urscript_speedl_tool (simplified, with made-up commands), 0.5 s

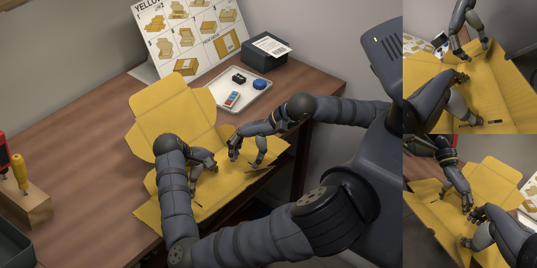R 124 1170 1280, -18 96 -21, -91 -8 40, 44, tips 15 18 124, 21 77 126, 4 77 125, -13 78 122, -28 80 109. L 14 1211 1241, 10 99 -1, -52 4 -86, 96, tips 14 10 122, 21 -104 125, 4 -105 125, -13 -105 122, -28 -103 103. Base. Camera 1227, 0 64 76, 100 -1 0

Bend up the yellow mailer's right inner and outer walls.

right: speedl(in_tool([-0.124, 0.032, -0.087, -0.36, 0.03, -0.44]), a=5)
right: rq_move(134)
right: set_thumb([0.002, -0.001, 0.002])
right: set_index([0.000, 0.000, 0.000])
right: set_middle([0.000, 0.000, 0.000])
right: set_ring([0.000, 0.000, 0.000])
right: set_little([0.000, 0.000, 0.000])
left: speedl(in_tool([0.000, 0.000, 0.000, 0.00, 0.00, 0.00]), a=5)
left: rq_move(31)
left: set_thumb([0.002, 0.000, 0.000])
left: set_index([0.000, 0.000, 0.000])
left: set_middle([0.000, 0.000, 0.000])
left: set_ring([0.000, 0.000, 0.000])
left: set_little([0.000, 0.000, 0.000])
set_base([0.000, 0.000, 0.000])
